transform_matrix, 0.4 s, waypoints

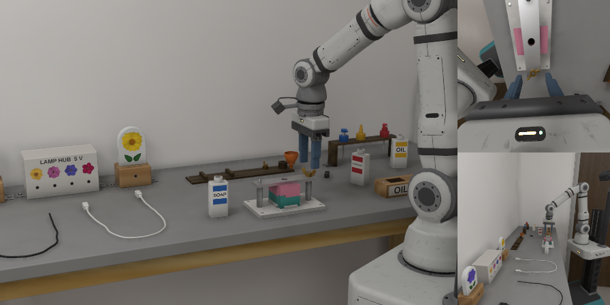R 435 -41 115, 0 -1 -100, 91 -42 1, 48. Base. Camera -552 1331 613, 65 -71 -27, -74 -68 -1
matrix: 0.421 0.907 0.005 0.435 0.907 -0.421 -0.013 -0.041 -0.010 0.010 -1.000 0.115; gripper: 0.048
base: 0.000 0.000 0.000

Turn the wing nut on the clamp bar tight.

matrix: 0.898 0.440 0.005 0.435 0.440 -0.898 -0.009 -0.039 0.001 0.010 -1.000 0.116
